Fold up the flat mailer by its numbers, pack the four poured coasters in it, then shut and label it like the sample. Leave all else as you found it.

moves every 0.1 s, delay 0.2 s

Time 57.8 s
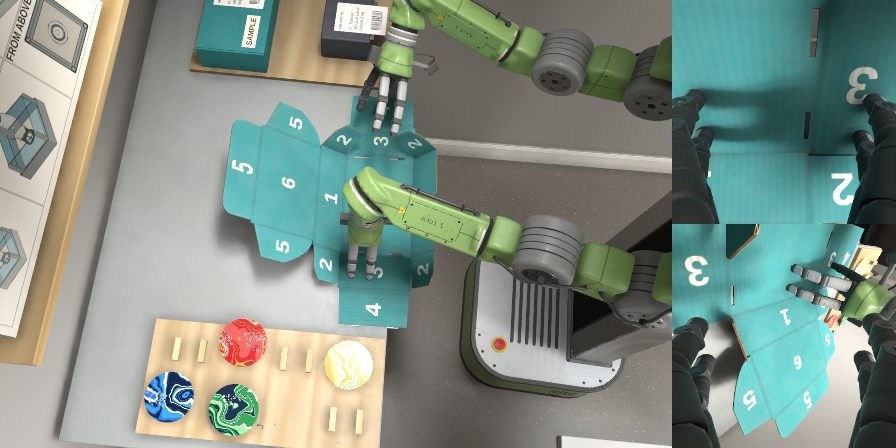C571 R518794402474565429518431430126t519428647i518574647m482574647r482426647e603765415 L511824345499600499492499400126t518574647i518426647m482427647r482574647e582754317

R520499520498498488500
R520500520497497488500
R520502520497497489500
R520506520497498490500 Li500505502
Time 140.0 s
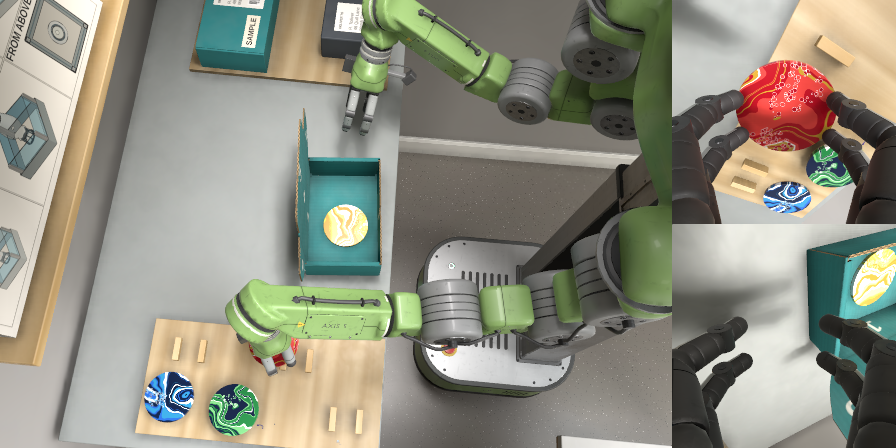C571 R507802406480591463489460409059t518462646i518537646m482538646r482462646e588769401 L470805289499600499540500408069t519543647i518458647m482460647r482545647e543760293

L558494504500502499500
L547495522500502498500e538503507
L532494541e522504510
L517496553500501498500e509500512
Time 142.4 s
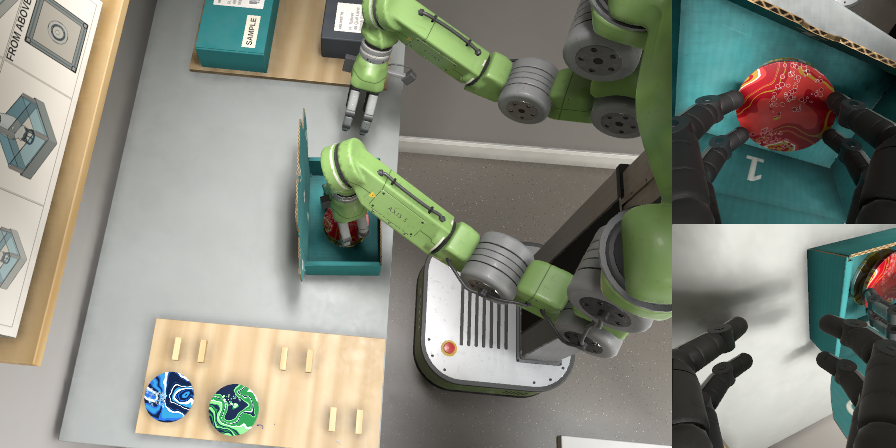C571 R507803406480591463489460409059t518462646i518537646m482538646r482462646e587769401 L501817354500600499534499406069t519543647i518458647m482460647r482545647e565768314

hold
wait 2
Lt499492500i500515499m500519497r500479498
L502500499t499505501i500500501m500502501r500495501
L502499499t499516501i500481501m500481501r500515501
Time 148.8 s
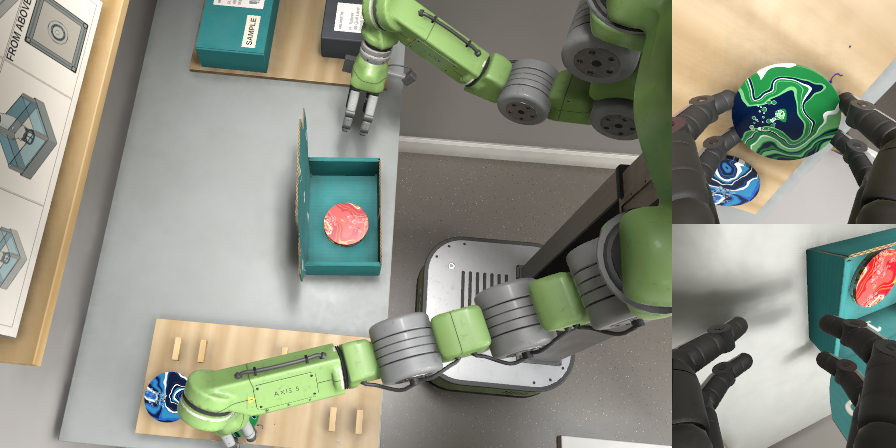C571 R507802406480591463489461409059t518462646i518537646m482538646r482462646e588769401 L450818259500600500542500409082t519552647i518453647m482454647r482550647e525753278

L504480502
L514476508
L527477515500501500500
L540483522e533521513
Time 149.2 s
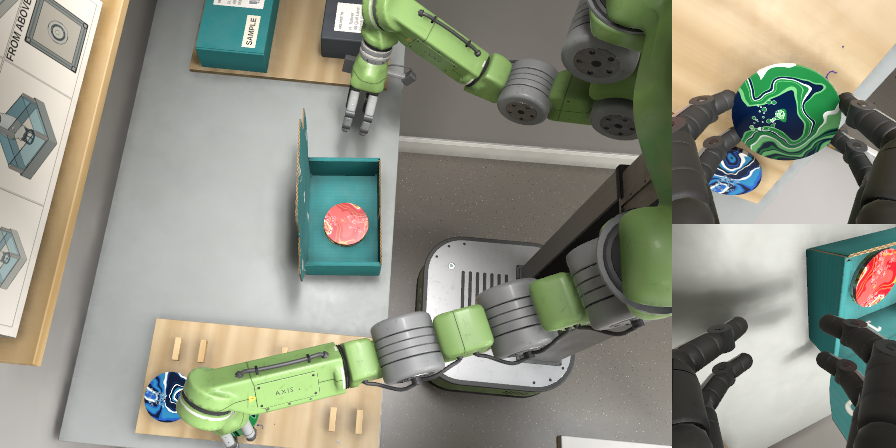C571 R507802406480591463489461409059t518462646i518537646m482538646r482462646e588769401 L451813259500600500542500409082t519552647i518453647m482454647r482550647e525753278

L549490527500502499500
L553494529
L553495529501502499500
L553496529
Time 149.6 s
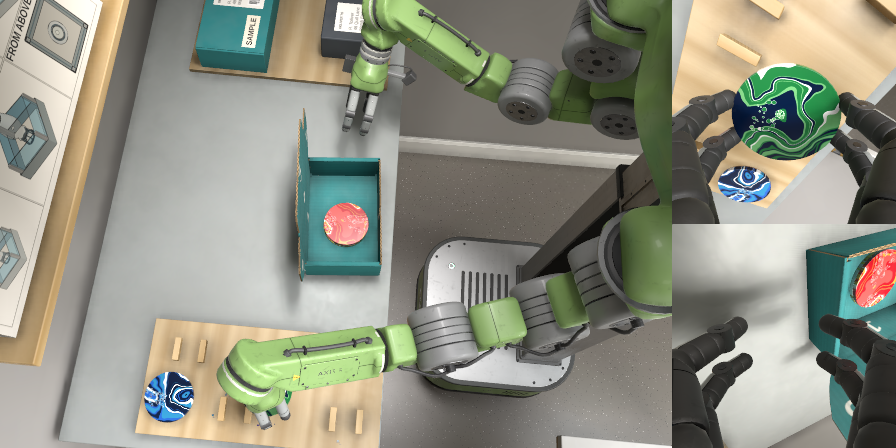C571 R507802406480591463489461409059t518462646i518537646m482538646r482462646e588769401 L468807269499600499540500408082t519552647i518453647m482454647r482550647e540761284

L552496530500502498500
L549495534
L544495538501501498500e539501513
L532496547501501498500e526501512
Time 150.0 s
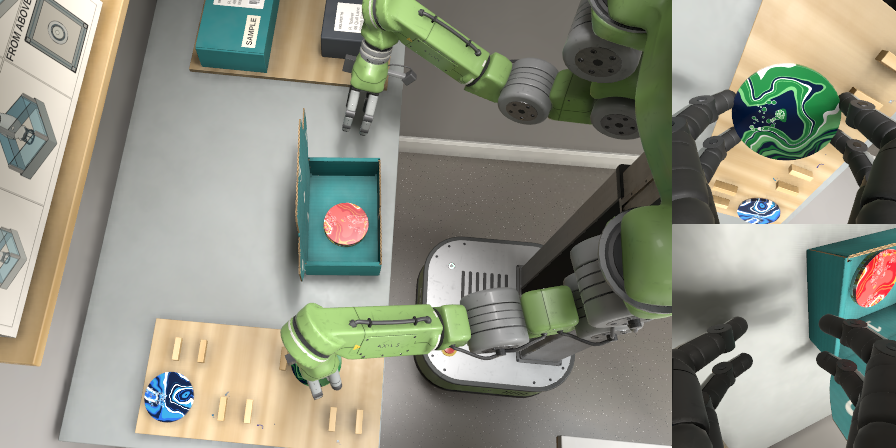C571 R507802406480591463489461409059t518462646i518537646m482538646r482462646e587769401 L490805282498600499538499407082t519552647i518453647m482454647r482550647e562765291

L518497554501502498500e512500512
L508497558e501498513
L503497559
L501497560
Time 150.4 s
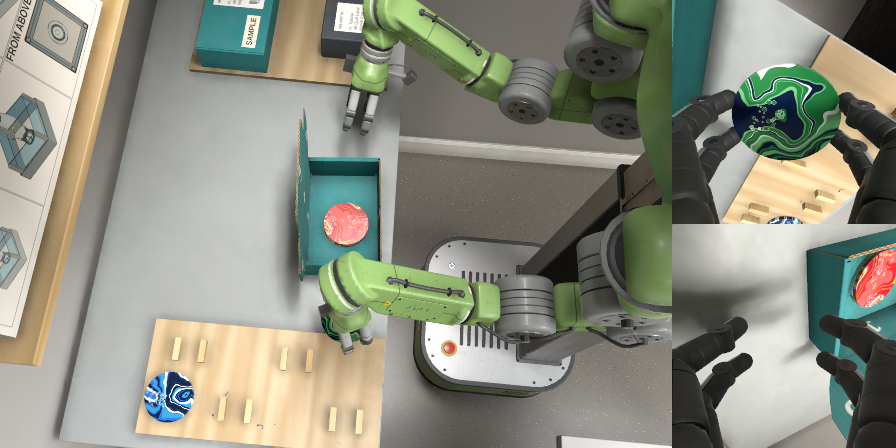C571 R507802406480591463489461409059t518462646i518537646m482538646r482462646e587769401 L502803303499600499536499407082t519552647i518453647m482454647r482550647e574766297

L501497560501501500500
L502496560
L502496559501501500500
L502497556
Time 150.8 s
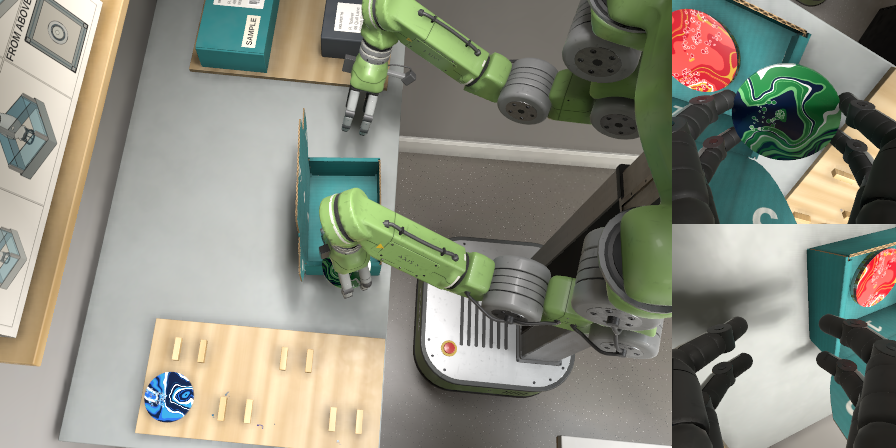C571 R507803406480591463489461409059t518462646i518537646m482538646r482462646e587769401 L501802329499600499535499406082t519552647i518453647m482454647r482550647e571763303

L501500550501501500500
L501507534
L501512518
L502509507
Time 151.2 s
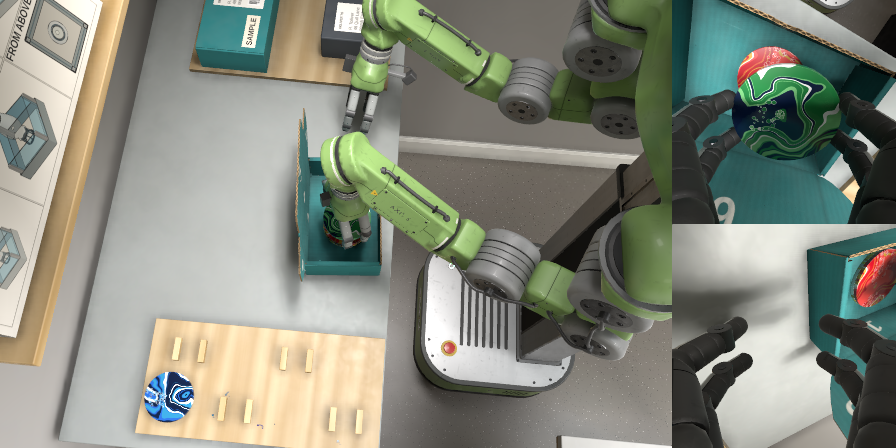C571 R507803406480591463489461409059t518462646i518537646m482538646r482462646e587769401 L502801351500600499534499406082t519551647i518453647m482454647r482550647e566760313

L501503501
hold
hold
L501499499
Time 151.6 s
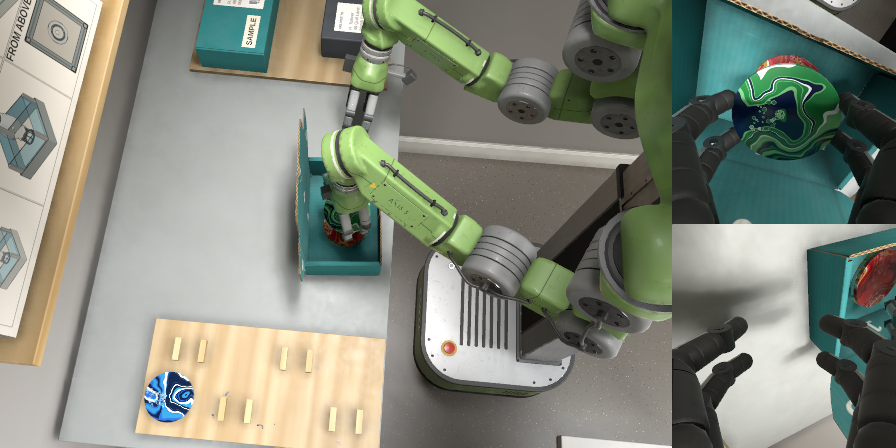C571 R507802406480591463489460409059t518462646i518537646m482538646r482462646e587769401 L502805354500600499534499406082t519552647i518453647m482454647r482550647e565762315

hold
L501504499
L501514499
L501523499
L501528499
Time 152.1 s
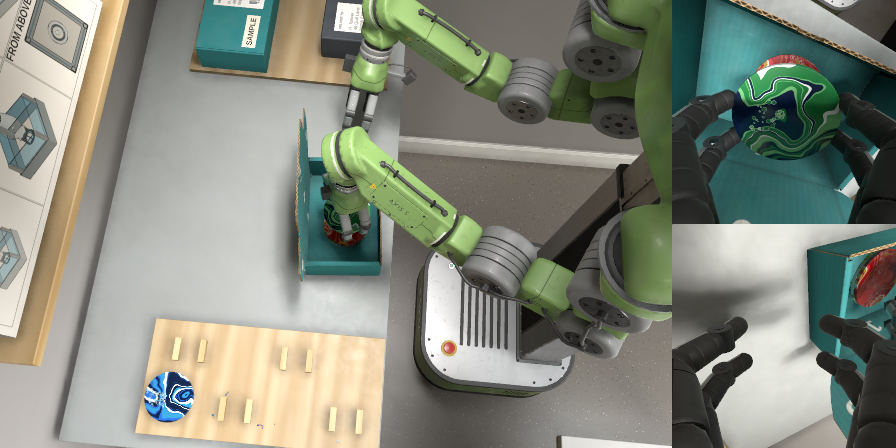C571 R507803406480591463489460409059t518462646i518537646m482538646r482462646e587769401 L502806354500600499534500406082t519552647i518453647m482454647r482550647e565762314

L501526499
L501519499
L501510499
L501503499
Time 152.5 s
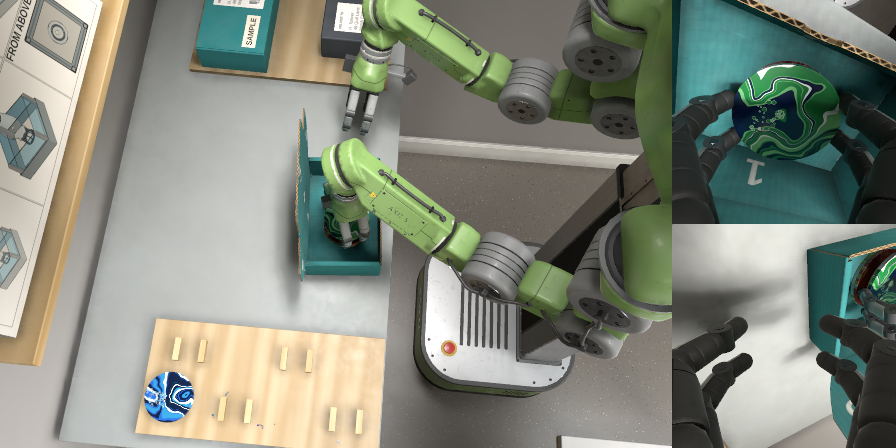C571 R507802406480591463489460409059t518462646i518537646m482538646r482462646e587769401 L502817354500600499534499406082t519552647i518453647m482454647r482550647e566768314

hold
hold
hold
hold
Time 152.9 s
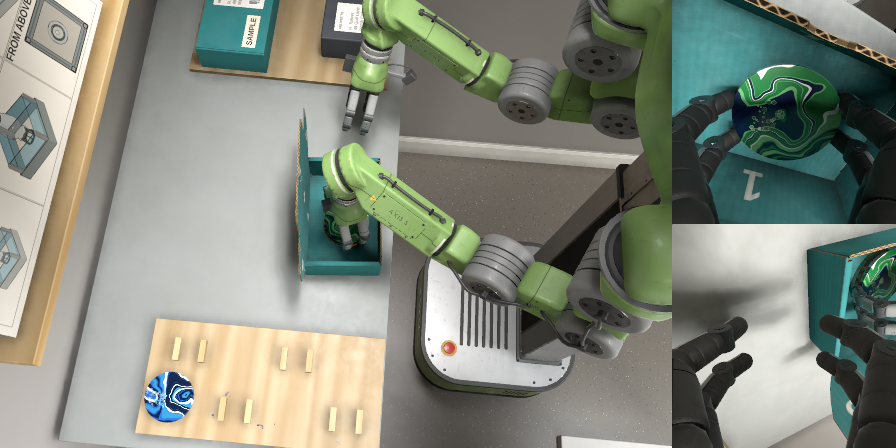C571 R507802406480591463489460409059t518462646i518537646m482538646r482462646e587769401 L502820354500600499534500406082t519552647i518453647m482454647r482550647e566770314

L500500499
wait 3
L501499499t500494500i500511500m500510500r500487500
L501496499t500501500i500500501m500500501r500500501
L501487499i500499500m500499500r500501500e498498501
L501476499t500502500i500499500m500499500r500501500
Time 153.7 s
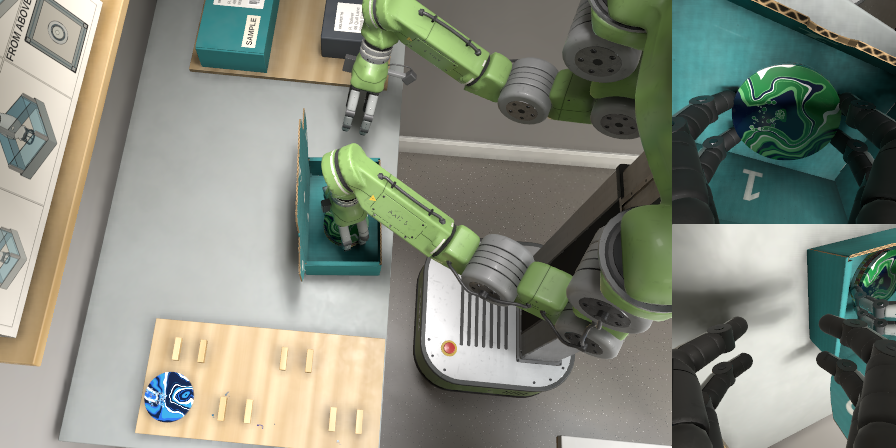C571 R507802406480591463489460409059t518462646i518537646m482538646r482462646e587769401 L501820354500600499534500406083t519552647i518453647m482454647r482550647e566770314

L501463497t500502500i500498500m500498500r500502500
L501455492t500503500i500498500m500498500r500502500
L501467473500499500500t500507500i500491500m500490500r500508500
L501485453500497499500t500511500i500486500m500485500r500513500
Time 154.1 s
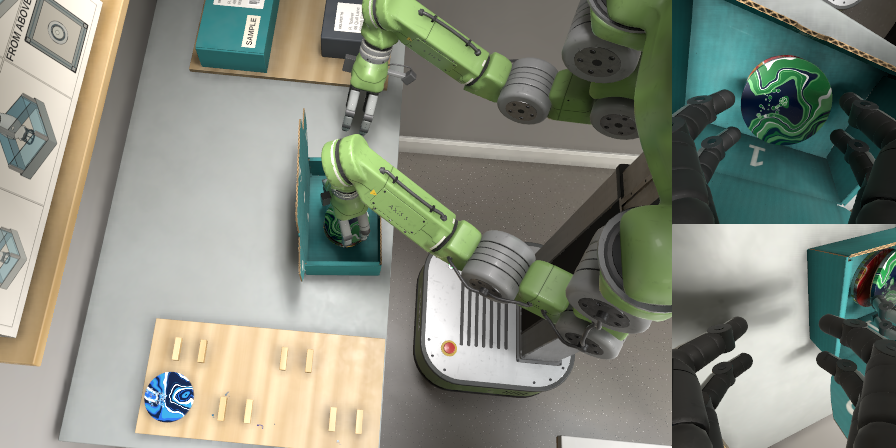C571 R507802406480591463489460409059t518462646i518537646m482538646r482462646e587769401 L501808353499600500534500406088t519554647i518450647m482451647r482553647e566766314

L501497442500497499500t500511500i500485500m500484500r500513500
L501502439499497500500i500490499m500490499r500507499
L501504439499497500500
L501504440499497499500t500500499
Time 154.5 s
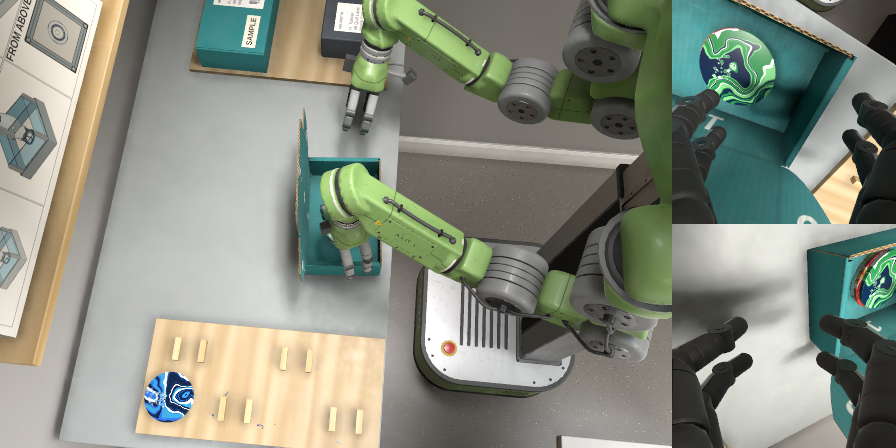C571 R507802406480591463489460409059t518462646i518537646m482538646r482462646e587769401 L502801333499600500537500407115t519566647i518436647m482436647r482566647e569761307

L500504440499497500500t500499500r500501500
L499504441499496500500
L494504441499496500500
L486504444499495500500
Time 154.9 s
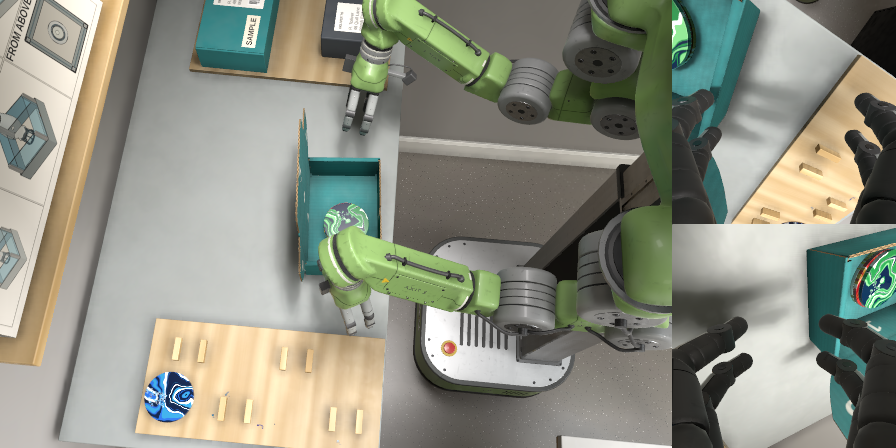C571 R507802406480591463489460409059t518462646i518537646m482538646r482462646e587769401 L501803307500600500541500409118t519567647i518433646m482433647r482567646e574763299

L470504455499493500500
L455504467499492500500
L446503475499492500500
L444503481499491501500
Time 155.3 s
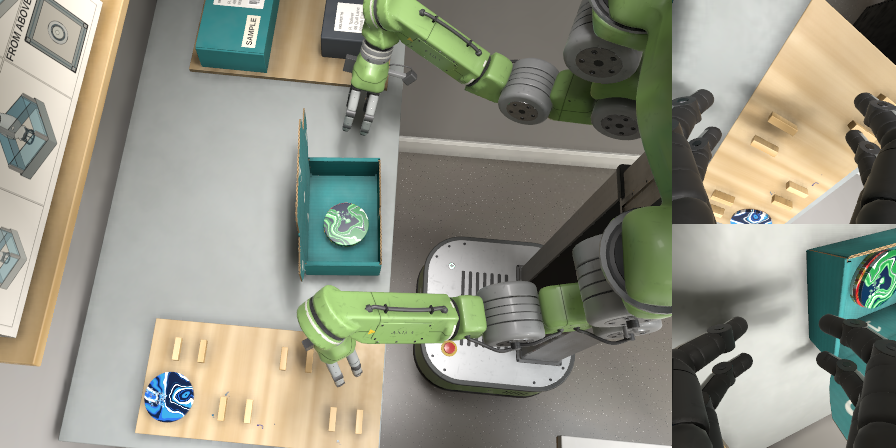C571 R507802406480591463489460409059t518462646i518537646m482538646r482462646e587769401 L492805286500600500549500413118t519567647i518433646m482433647r482567646e568764294

L446502484499491502500
L452501485500493502500
L463500488500494502500
L474500492499496502500
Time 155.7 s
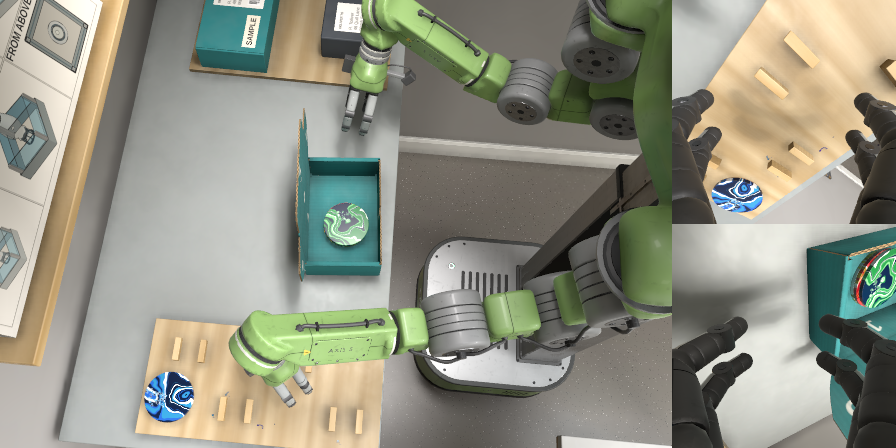C571 R507803406480591463489461409059t518462646i518537646m482538646r482462646e587769401 L468806277502600500560499420118t519567647i518433646m482433647r482567646e545759289

L486499496499498502500
hold
hold
hold
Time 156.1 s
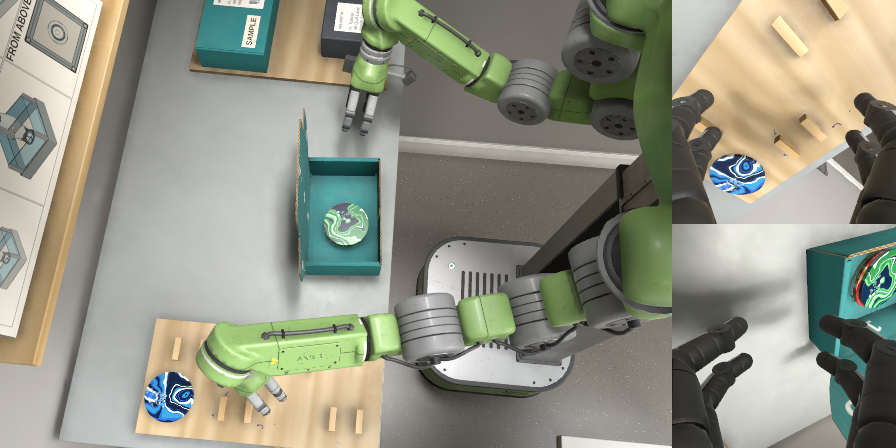C571 R507802406480591463489461409059t518462646i518537646m482538646r482462646e588769401 L459806274501600500564500423118t519567647i518433646m482433647r482567646e534754286

hold
hold
L501501501
hold
L501500501
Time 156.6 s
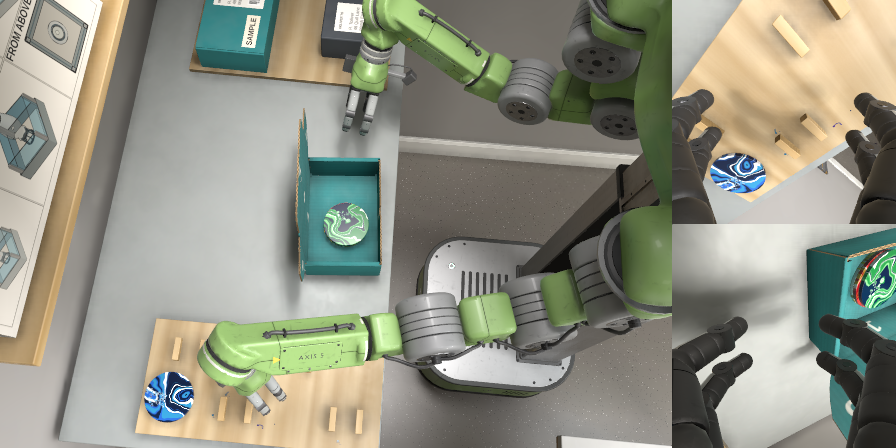C571 R507802406480591463489461409059t518462646i518537646m482538646r482462646e587769401 L459806274500600500564500423118t519567647i518433646m482433647r482567646e534755286

hold
hold
hold
L502499499 B501501499
R500499498 L503499497500499500500 B501501497
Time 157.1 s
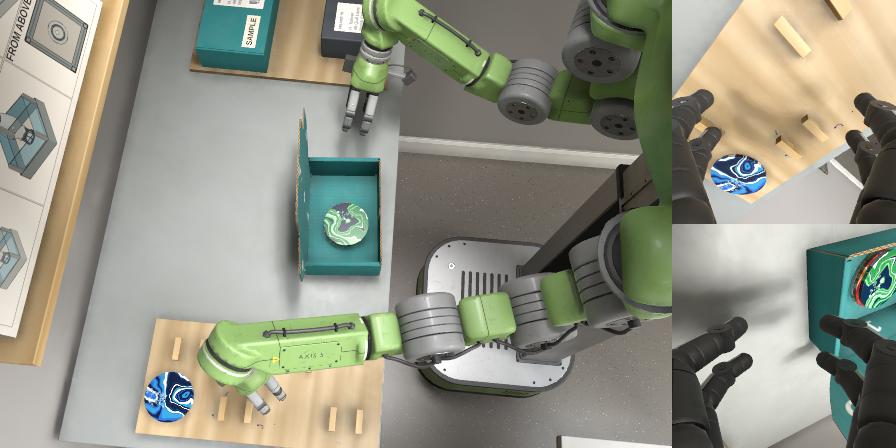C571 R507802406480591463489461409059t518462646i518537646m482538646r482462646e587769401 L458807275500600500564500423118t519567647i518433646m482433647r482567646e534755286

R499500497500499500500 L504499496 B501502495
R499500497500498500500 L506499494500498500500 B501502493
R499499496500498500500 L508499493500498500500 B501503491
R499499495500498500500 L509499492500498500500 B501504489
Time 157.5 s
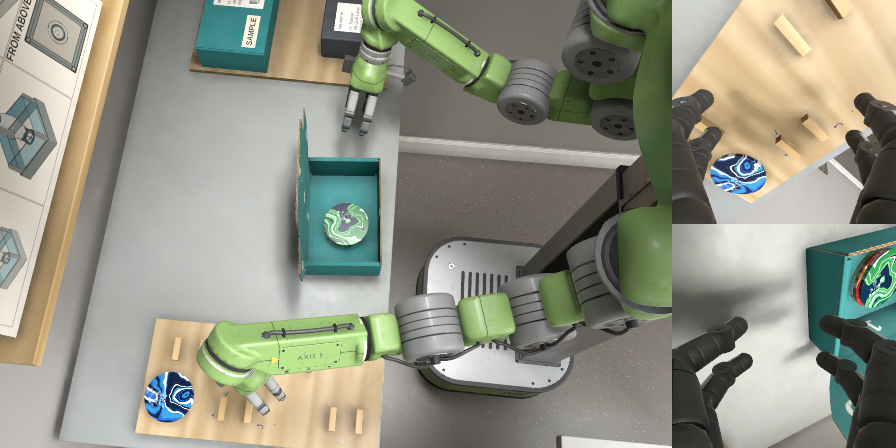C571 R507803405480591463489461409059t518462646i518537646m482538646r482462646e587769400 L458807274500600500564500423118t519567647i518433646m482433647r482567646e534755286

R498499494500498500500 L510499490500498500500 B502504487
R497499493500497500500 L511500488500497500500 B502505485
R496499493500497500500 L511500487500496500500 B503505484
R496500492500496500500 L512499486500496500500 B503506483
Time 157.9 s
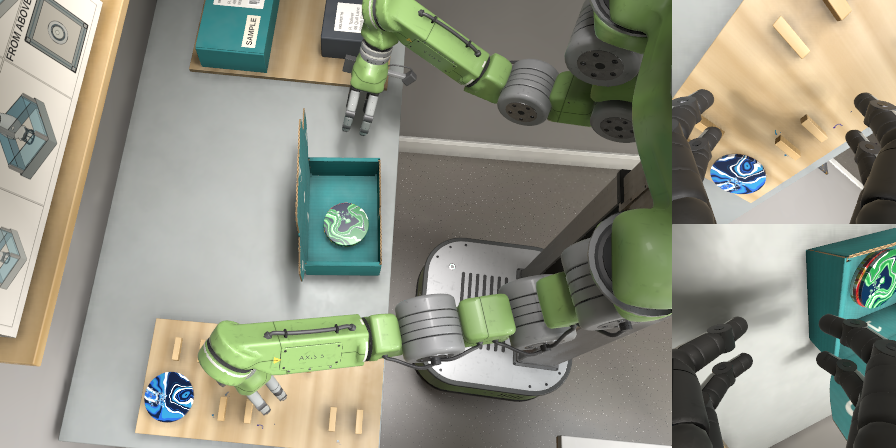C571 R507802405480591463489461409059t518462646i518537646m482538646r482462646e587769400 L459807274500600500564500423118t519567647i518433646m482433647r482567646e534756286

R496500491500496501500 L514499485500497500500 B503506481
R496499491500496501500 L515500485500496500500 B503507480
R497499491500496500500 L516499484500496499500 B503507479
R496499490500496500500 L516499483500496499500 B503507478
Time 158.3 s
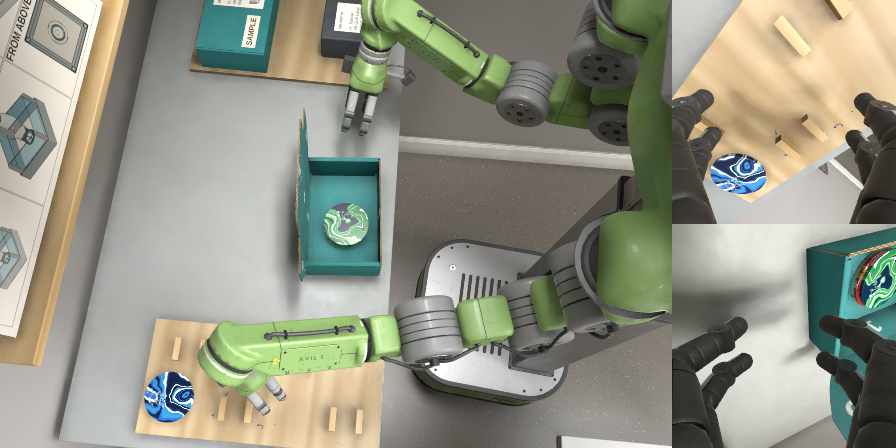C571 R507803406480591463489461409059t518462646i518537646m482538646r482462646e587769399 L458807275499600500564500423118t519567647i518433646m482433647r482567646e534758286

R495499490500495500500 L516499482500495500500 B503508477
R495500490500495500500 L516500482500495500500 B504508477
R495500489500495500500 L516500482500495500500 B504508476
R494499489500496501500 L516500482500495500500 B504508476
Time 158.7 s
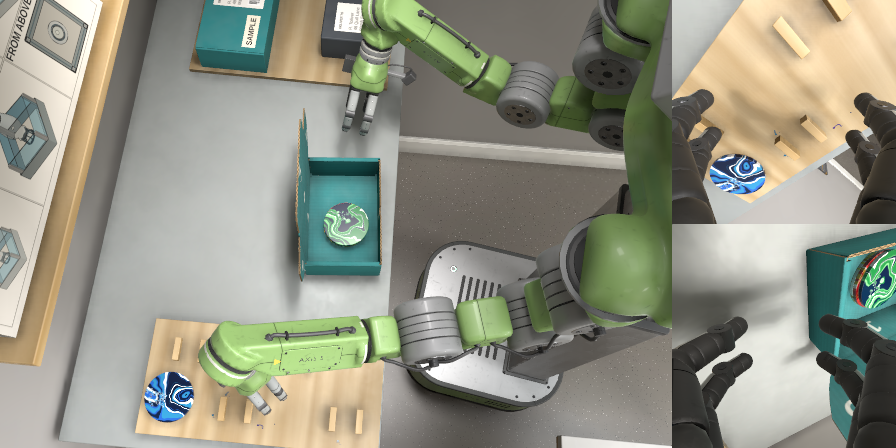C571 R507802405481591463489461409059t518462646i518537646m482538646r482462646e586768398 L459807274500600500564500423118t519567647i518433646m482433647r482567646e534759286

R495499490499496501500 L517499482500496499500 B504508476
R496499490499495500500 L517499482500496499500 B504507477
R496499490500495500500 L517499482499495500500 B503507477
R495500490500496500500 L516499483499495500500 B503508478
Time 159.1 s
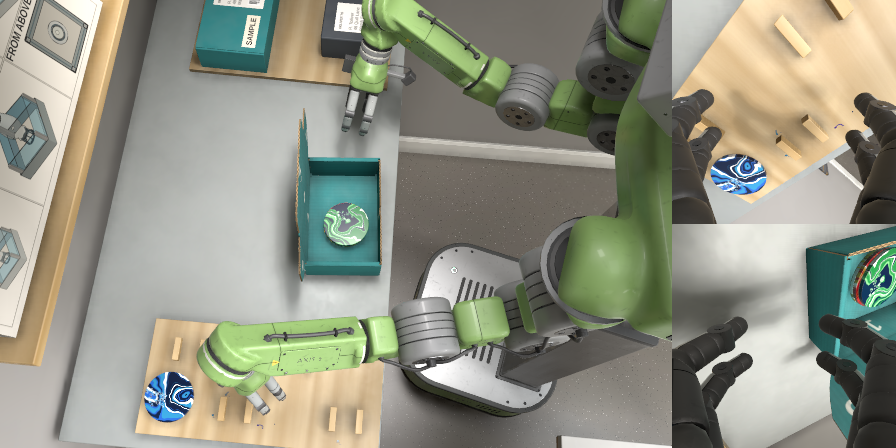C571 R507802406480591463489460409059t518462646i518537646m482538646r482462646e586768397 L458807275500600500564500423118t519567647i518433646m482433647r482567646e533760286

R496500491500496500500 L516499484500496500500 B503508478
R496499491500496500500 L515499483500496500500 B503507479
R496499491500496500500 L514500484500496499500 B503506480
R496499492500496501500 L513499486500496499500 B503506482
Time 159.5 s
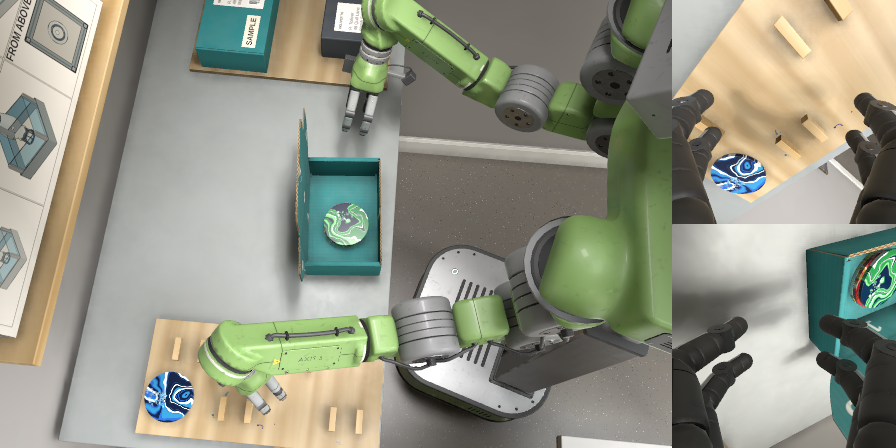C571 R507802406480591463489460409059t518462646i518537646m482538646r482462646e586767396 L459807275499600500564500423118t519567647i518433646m482433647r482567646e533761286

R497500493500497501500 L512499488500497500500 B503506483
R498500494500497500500 L512500489500497500500 B503505484
R498499494500497500500 L510499490500497500500 B502504486
R498499495500498500500 L509499491 B502504488
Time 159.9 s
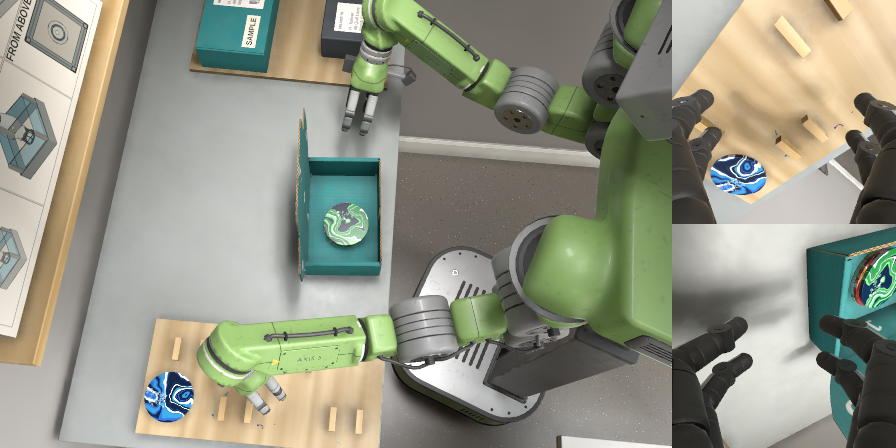C571 R507803406480591463489461409059t518462646i518537646m482538646r482462646e585767395 L458807275500600500564500423118t519567647i518433646m482433647r482567646e533762287

R499499496500498500500 L508499492499498500500 B501504490
R499499496 L506499493 B501503491
R499500497500499500500 L506500495500499500500 B501502493
R500500498 B501501496
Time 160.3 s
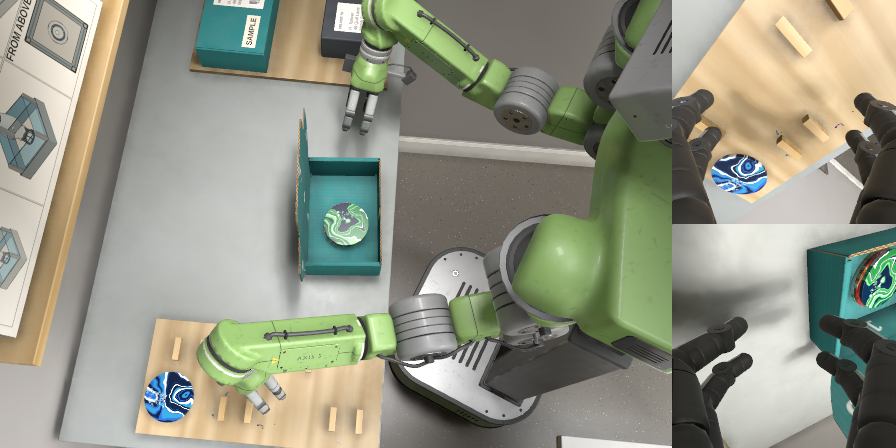C571 R507802406480591463489461409059t518462646i518537646m482538646r482462646e585767394 L458807275500600499564500423118t519567647i518433646m482433647r482567646e532762287

L502499499500499500500
hold
hold
R502499500500499501500
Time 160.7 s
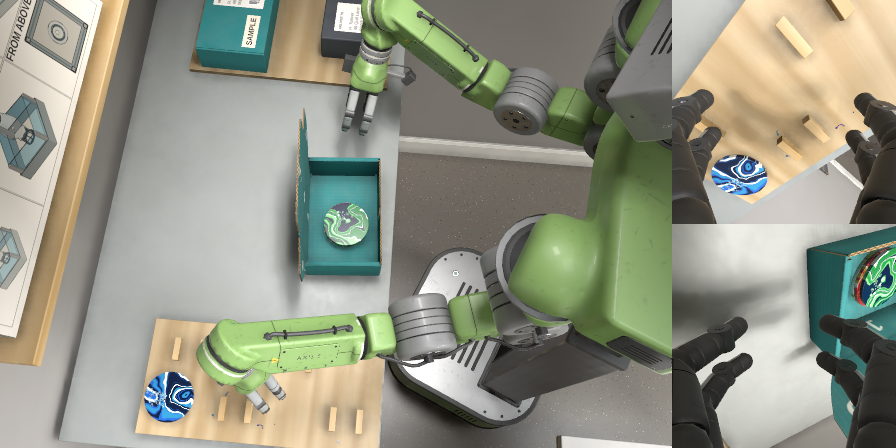C571 R507803406480591463488461409059t518462646i518537646m482538646r482462646e585767394 L458807275500600500564500423118t519567647i518433646m482433647r482567646e532762288

hold
R501500500500500500500
hold
hold
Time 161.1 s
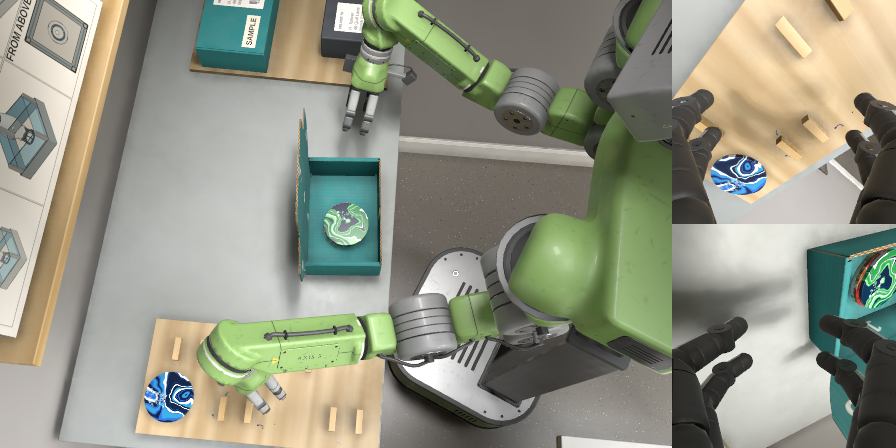C571 R507802406480591463489461409059t518462646i518537646m482538646r482462646e585767394 L458807275500600500564500423118t519567647i518433646m482433647r482567646e532762288

hold
L491499497
L479500494500499500500
L466502491500497500500
L456503489500497501500
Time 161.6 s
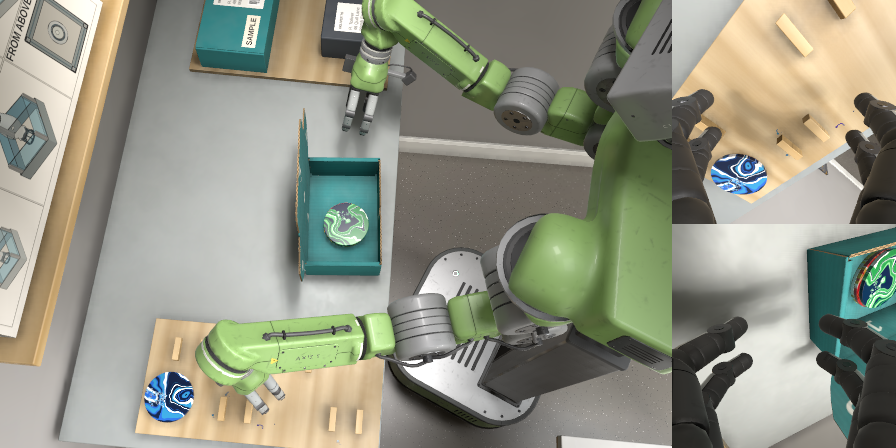C571 R507802406480591463489461409059t518462646i518537646m482538646r482462646e585767394 L457807274500600500564500423118t519567647i518433646m482433647r482567646e531762287

L449502487500497501500
L447501486500497501500
L449501486499497501500
L455502488499497502500
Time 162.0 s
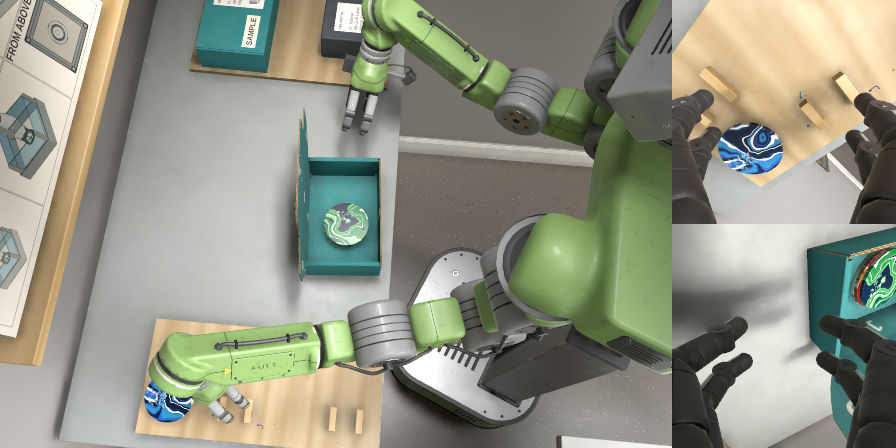C571 R507803406480591463489461409059t518462646i518537646m482538646r482462646e585767394 L438808270501600500567499426118t519567647i518433646m482433647r482567646e513758284

L469506492
L483509495500499502500
L494507498
L500501500499499502500
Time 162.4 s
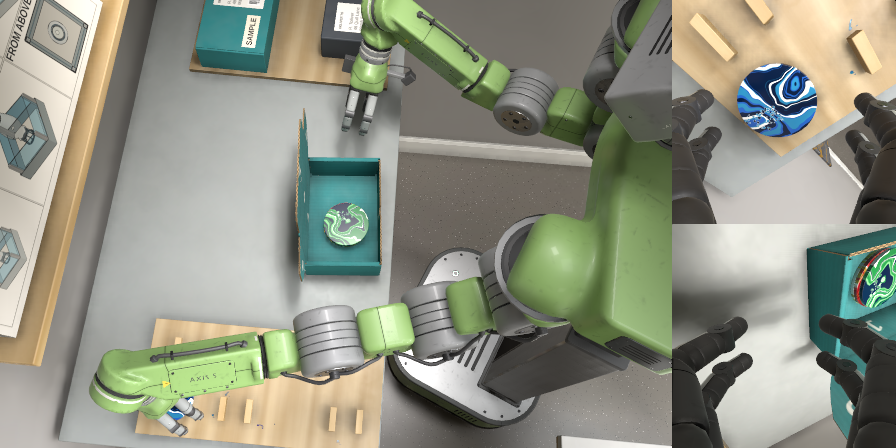C571 R507803406480591463489461409059t518462646i518537646m482538646r482462646e585767394 L419811264501600500570499428118t519567647i518433646m482433647r482567646e494748279

L502499501
hold
hold
hold
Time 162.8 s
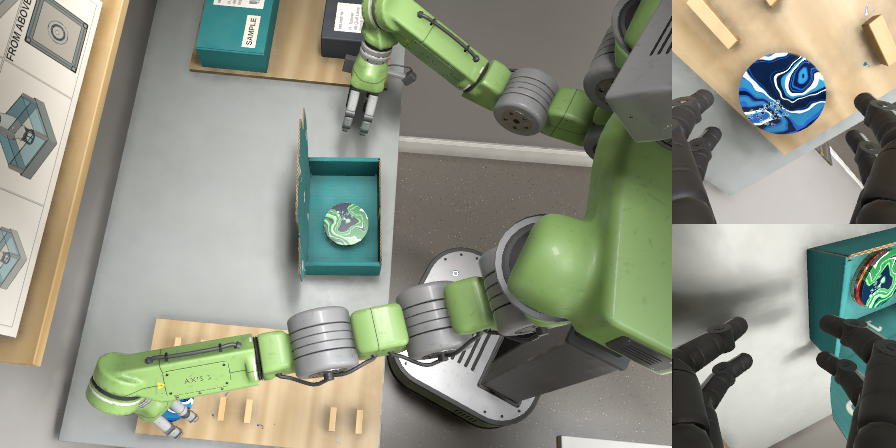C571 R507802406480591463489461409059t518462646i518537646m482538646r482462646e585767394 L417813264500600499571500429118t519567647i518433646m482433647r482567646e493748279

hold
hold
L502498501
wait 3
L502507501t500495500i500506500m500506500r500494500
L503515501501501500500t500489500i500512500m500511500r500488500
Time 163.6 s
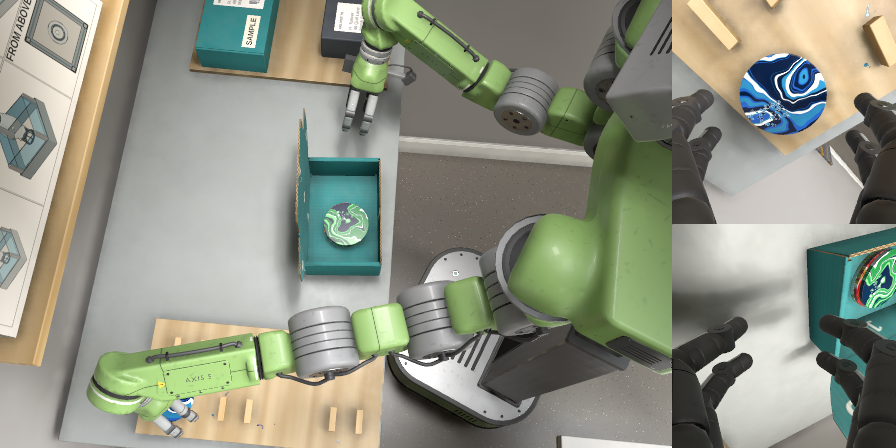C571 R507803406480591463489461409059t518462646i518537646m482538646r482462646e585767394 L417813264500600499571500429118t519567647i518433646m482433647r482567646e493749279

L503517501t500489499i500512500m500512500r500488500
L502513500500500500500t500492499i500512500m500512500r500488500
L502507501t500495500i500513500m500512500r500488500
L501501501t500496500i500512500m500512500r500488500
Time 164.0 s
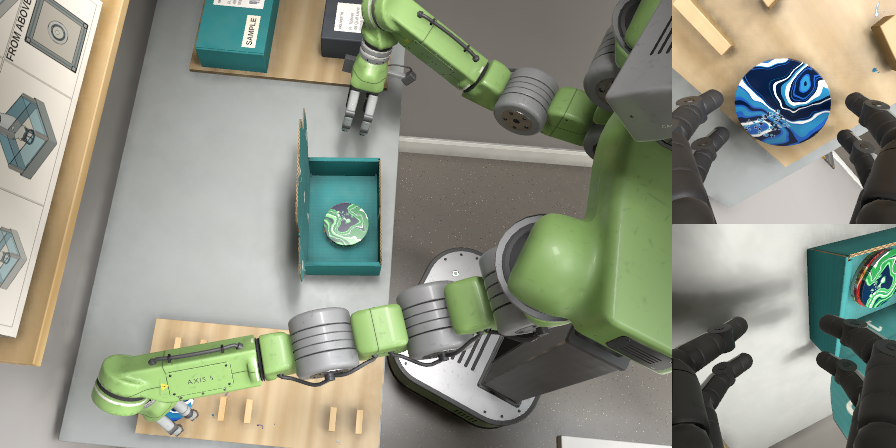C571 R507803406480591463489461409059t518462646i518537646m482538646r482462646e585767394 L417818264500600500570500429098t519557647i518443646m482443647r482557647e493751279

Lt500494500i500501500m500512500r500488500
L502499500t500492500i500498500m500511500r500501500
Lt500491500m500498500r500502500
Lt500502500i500503500m500502500r500498500
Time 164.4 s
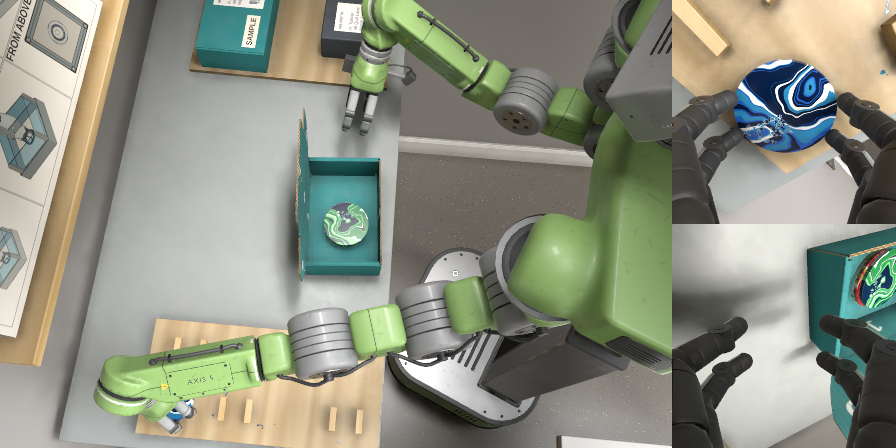C571 R507803406480591463489461409059t518462646i518537646m482538646r482462646e585767394 L417820264500600500570500429082t519551647i518453646m482456647r482546646e493751279

Lt500497500i500513500m500510499r500487499
Lt500495500i500517499m500515499r500483499
Lt500492500i500515499m500515499r500484499
Lt500493500i500514499m500516498r500484499
